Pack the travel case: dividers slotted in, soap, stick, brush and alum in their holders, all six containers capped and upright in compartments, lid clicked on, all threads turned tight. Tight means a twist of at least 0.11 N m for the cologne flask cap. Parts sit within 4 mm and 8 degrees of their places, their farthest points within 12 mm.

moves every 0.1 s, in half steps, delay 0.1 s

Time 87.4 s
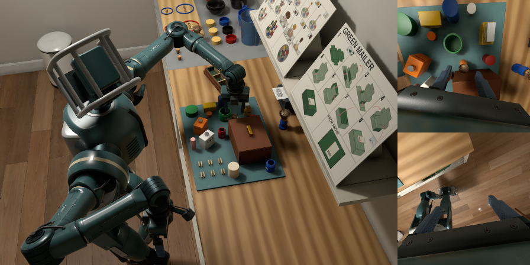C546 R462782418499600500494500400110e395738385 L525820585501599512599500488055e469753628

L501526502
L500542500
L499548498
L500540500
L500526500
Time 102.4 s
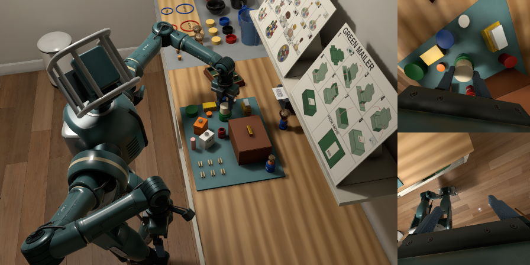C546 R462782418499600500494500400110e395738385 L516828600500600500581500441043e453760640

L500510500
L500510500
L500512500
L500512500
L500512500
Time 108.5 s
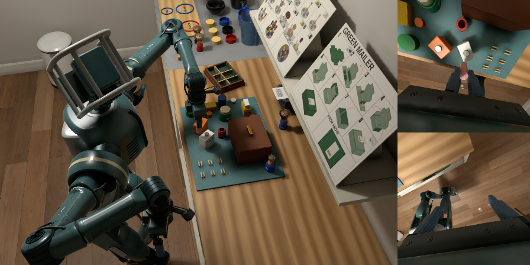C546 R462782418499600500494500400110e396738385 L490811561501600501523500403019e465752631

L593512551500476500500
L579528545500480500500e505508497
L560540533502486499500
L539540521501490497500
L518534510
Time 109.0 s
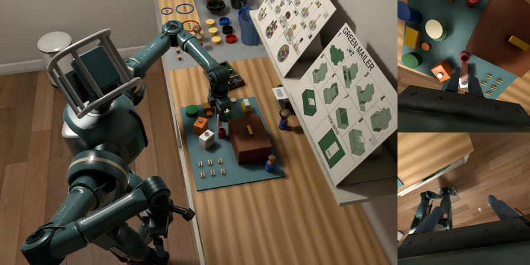C546 R462782418499600500494500400110e396738385 L510817572500600501539501408019e465754631

L505522504
L500510500
hold
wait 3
L499502498
L499506498
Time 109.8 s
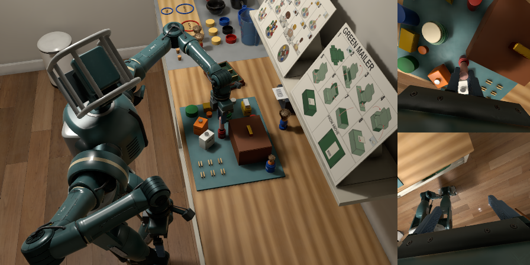C546 R462782418499600500494500400110e396738385 L511820573500600500541500409019e466756631

L500510500
L500512500
L502512499
L500512500
L500512500
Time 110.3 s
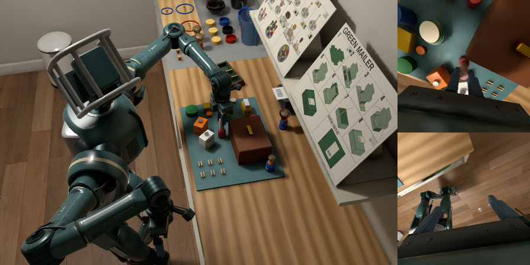C546 R462782418499600500494500400110e396738385 L511823572500600500540500409019e466757631

L500512500
L500510500
L500510500
L500512500
L500512500
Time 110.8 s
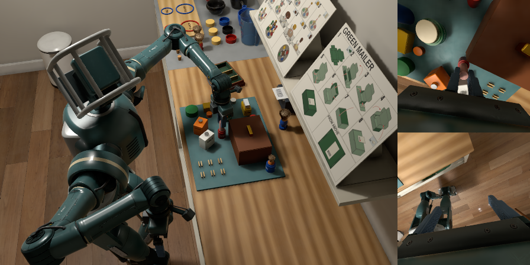C546 R462782418499600500494500400110e396738385 L511826572500600501540500409019e466758631

L500512500
L500512500
L500512500
L500512500
L500512500
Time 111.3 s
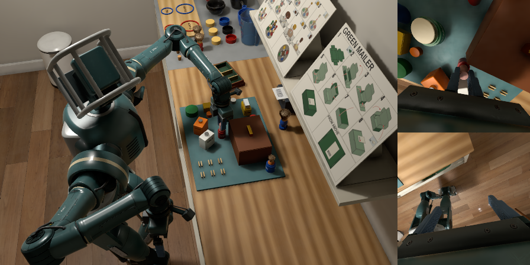C546 R462782418499600500494500400110e396738385 L511829572500600501541500409019e467759631

L500512500
L500510500
L500508500
hold
hold
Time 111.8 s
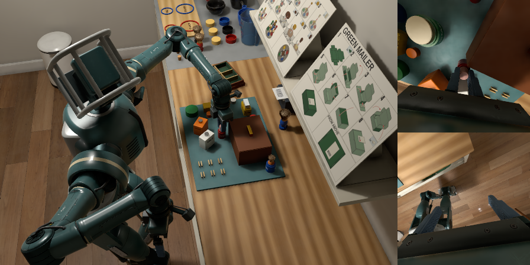C546 R462782418499600500494500400110e396738385 L511832572500600501541500409019e467760630

L500500500500500500540
L500500500500500500540
L500500500500500500540
L500500500500500500540
L500500500500500500534
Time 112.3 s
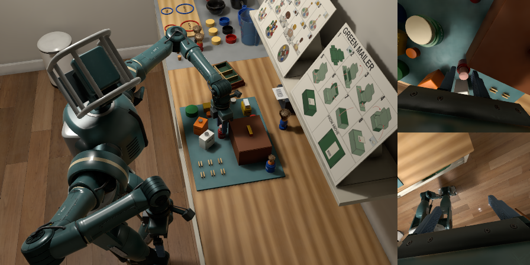C546 R462782418499600500494500400110e396738385 L511832572500600501541500409041e467760630

hold
hold
hold
hold
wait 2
L500488500
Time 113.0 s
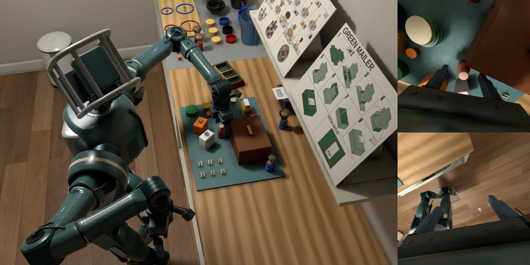C546 R462782418499600500494500400110e396738385 L511832572500600501541500409071e467760630

L500472500
L498448501500502500500
L495430503500506500500
L482432509500520500500e478472514
L466448514501540502500
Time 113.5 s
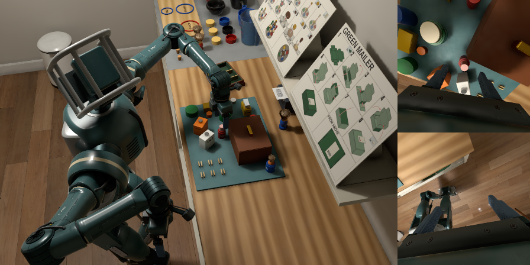C546 R462782418499600500494500400110e396738385 L511822573501600501539500408071e466757631

L450470519501556502500
L441490522501566502500
L438508524500570500500
L439522523500568500500
L449534520501558502500
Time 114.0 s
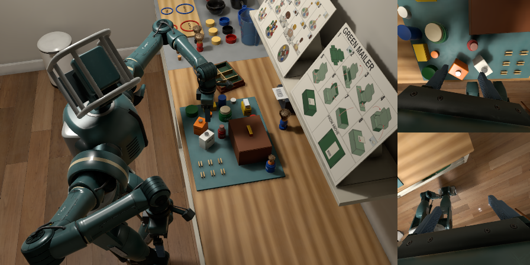C546 R462782418499600500494500400110e396738385 L497816578501600501484501401071e455756638

L462542514499544503500
L477540509498526501500
L489532505500512500500
L497520502
hold
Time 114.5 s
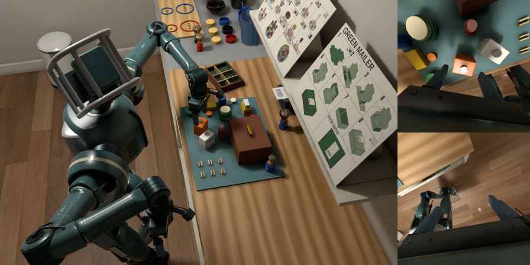C546 R462782418499600500494500400110e396738385 L489825581500600501457500410071e448761642

L500500500500500500500
hold
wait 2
L502508499
L502518499
L502530499
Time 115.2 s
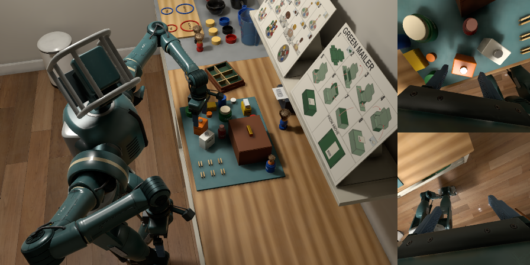C546 R462782418499600500494500400110e396738385 L489827581500600501457501410071e448761642

L500536500
L500530500e505500497
L500518500
L500506500
L500502500
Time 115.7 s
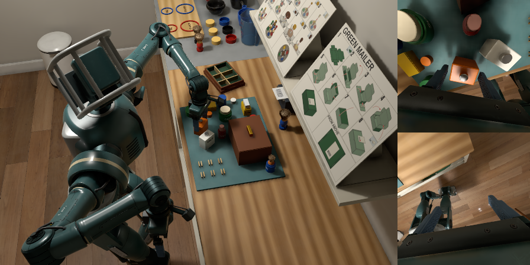C546 R462782418499600500494500400110e396739385 L490833581500600501457501410071e449762642

hold
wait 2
L500500500500500500460
L500500500500500500460
L500500500500500500460
L500500500500500500460
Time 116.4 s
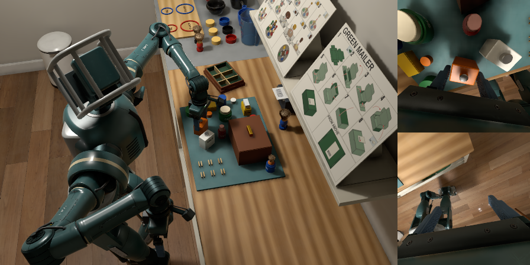C546 R462782418499600500494500400110e396739385 L490834581500600501457501410057e449762642

L500500500500500500490
L500500500500500500490
L500492500500500500490
L500476500
L505458511499490498500
L512448530500474500500
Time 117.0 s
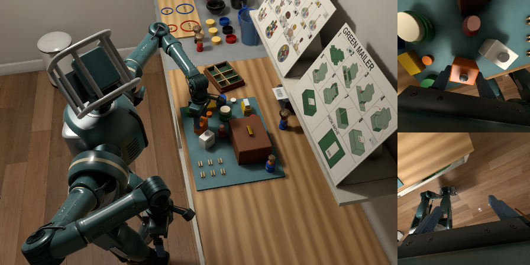C546 R462782418499600500494500400110e396739385 L490830581500600501457501410057e449762642

L520450551500458500500
L528458568500446500500
L531470577500438500500
L532478579500434500500
L533482581500434500500
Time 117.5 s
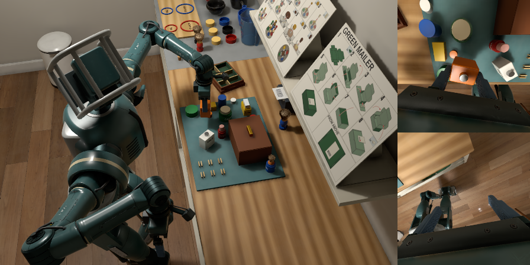C546 R462782418499600500494500400110e396739385 L496820597500600500500500400057e440762645

L531486582500434500500
L531490582500434500500
L532492579502434499500
L532492579502434499500
L533494581500436500500
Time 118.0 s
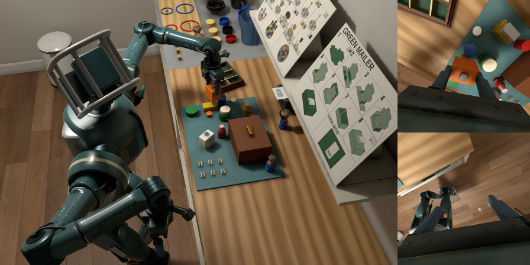C546 R462782418499600500494500400110e396739385 L503817616500600500553500415057e435763647

L531498582500436500500
L533498581500434500500e511492495
L533498581502434499500e518490496
L532500579502434499500e522490494
L530506580500434500500
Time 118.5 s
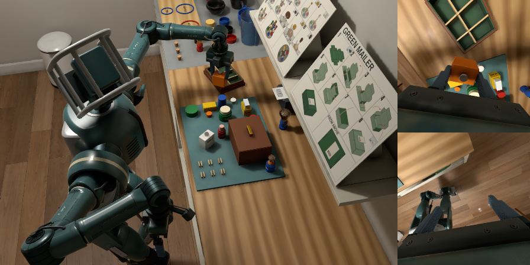C546 R462782418499600500494500400110e396738385 L512816639500600500594500465057e437762646

L533506581500436500500
L532508579500436500500
L532512579502436499500
L530518571502442499500
L524524558502452499500
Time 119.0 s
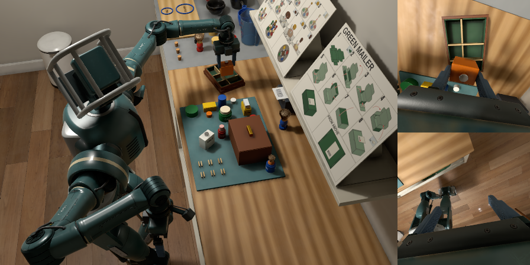C546 R462782418499600500494500400110e396738385 L520818658500600499598500519057e446761643

L518526541500466500500
L511526521500482500500
L504518507
L500508500
hold
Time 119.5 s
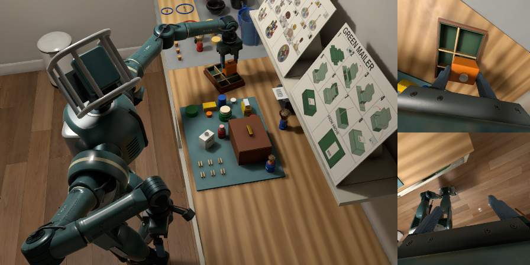C546 R462782418499600500494500400110e396738385 L524825668500600500590500544057e454763639

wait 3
L500502500
L500506500
L500510500
L500510500
L500510500
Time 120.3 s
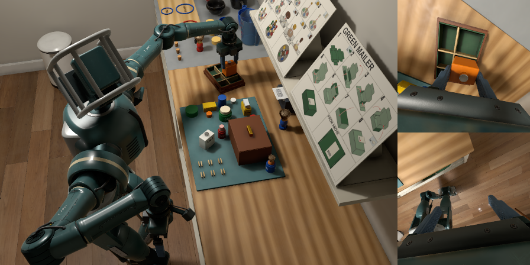C546 R462782418499600500494500400110e396738385 L523826668500600500590500544057e454763639

L500510500
L500512500
L500512500
L500510500
L500510500
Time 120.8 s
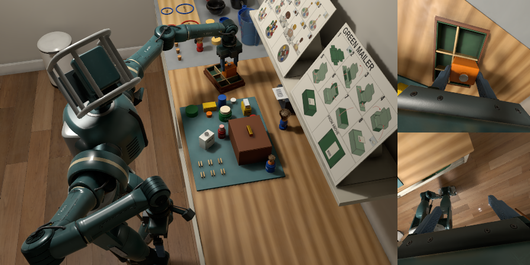C546 R462782418499600500494500400110e396738385 L524829668500600500590500544057e455764639

L500510500
L500510500
L500510500
L500512500
L500510500
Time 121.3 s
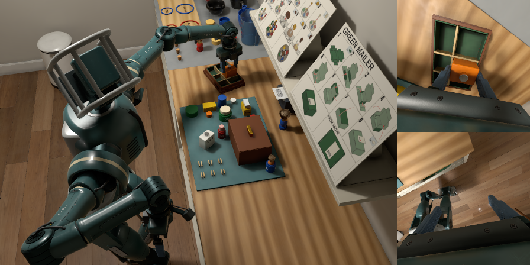C546 R462782418499600500494500400110e396738385 L524832668500600500590500543057e455765639

hold
hold
hold
L500500500500500500512
hold
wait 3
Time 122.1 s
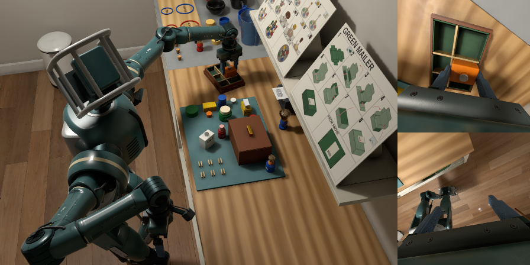C546 R462782418499600500494500400110e396738385 L524833668500600500590500543057e456766639

hold
hold
hold
L500494500
L500480500
L499460498
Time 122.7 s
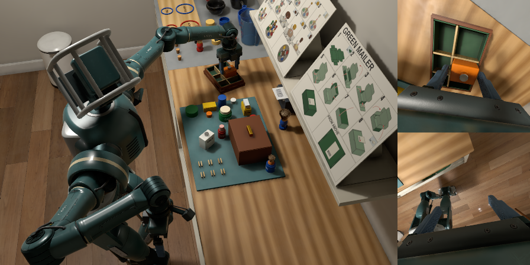C546 R462782418499600500494500400110e396738385 L524833668500600500590500543069e456766639

L498442492
L490436476500502500500
L479446447500506500500e456476520
L467464419501510502500
L458482397501512502500
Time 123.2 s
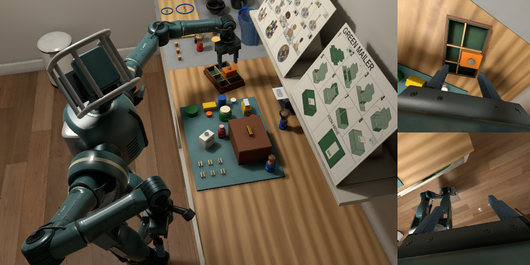C546 R462782418499600500494500400110e396738385 L521819660501600500591499541069e449761642

L454492387500514500500
L455500385498514501500
L455508385499514503500
L455516385499514503500
L453524386498512501500
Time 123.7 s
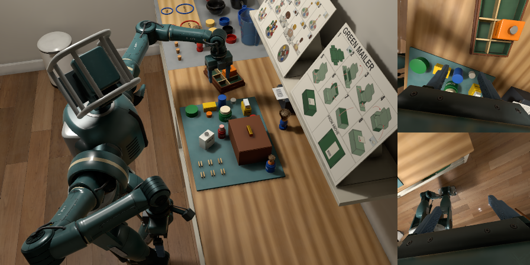C546 R462782418499600500494500400110e396739385 L510818634500600501595499531069e436762646

L456530391498512501500
L460538400498512501500
L470546420498510501500
L478546445498506501500
L489536471
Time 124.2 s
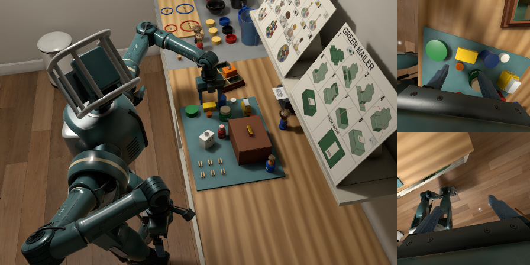C546 R462782418499600500494500400110e396739385 L500826608500600501598499520069e436764646

L495524489
L498512497
hold
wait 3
L500500500500500500471
hold
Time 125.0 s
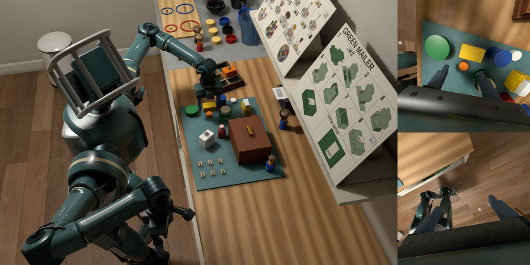C546 R462782418499600500494500400110e396739385 L498832604500600501598500519069e438764646

hold
hold
hold
hold
hold
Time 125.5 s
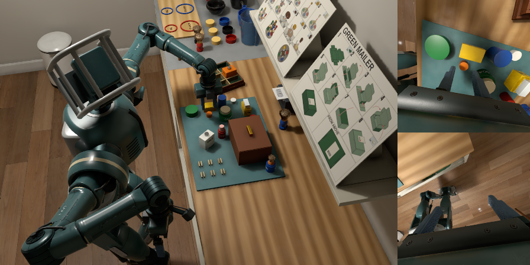C546 R462782418499600500494500400110e396739385 L498832604500600501598500519040e438764646

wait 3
L500504500
L500516500e505496497
L500530500500502500500e507498496
L500544500e511502495
L500548500
L501536502
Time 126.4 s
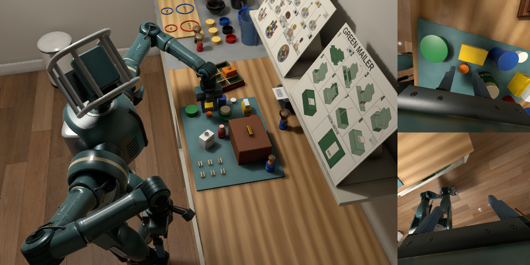C546 R462782418499600500494500400110e396738385 L498837604500600501598500518040e439764645

L501520502
L500508500
hold
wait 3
L500500500500500500461
hold
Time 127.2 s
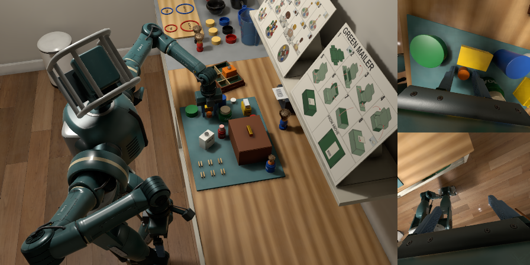C546 R462782418499600500494500400110e396738385 L499843604500600501598500518040e440765645

hold
hold
hold
hold
L500494500
L500476500
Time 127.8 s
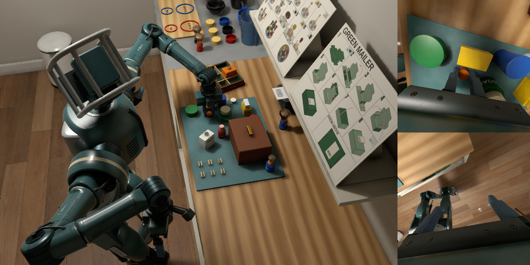C546 R462782418499600500494500400110e396738385 L499843604500600501598500518025e440765645

L503456505500492500500
L507438519500476500500
L513432537501458502500
L522438550500442500500
L525452560500430500500
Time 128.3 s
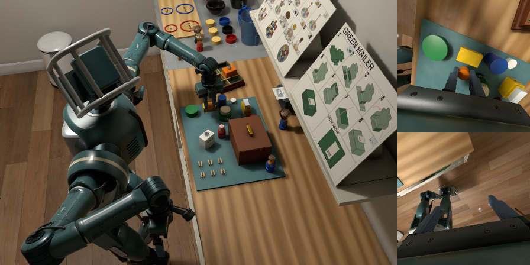C546 R462782418499600500494500400110e396738385 L500831608500600501594500534025e437764646

L524466562500424500500
L525472564500424500500
L527478566502424499500
L527482566503424501500
L525488564501422502500
